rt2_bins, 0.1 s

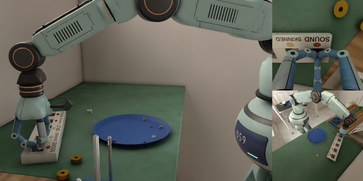R 661 -71 30, 1 1 -100, 51 86 1, 4, tips 0 -10 132, 8 5 132, -10 5 132. Base. Camera 523 631 363, -19 -95 -25, -98 20 0

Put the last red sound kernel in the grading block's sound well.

0 128 128 129 128 128 128 243 128 126 128 130 129 128 126 129 128 128 128 128
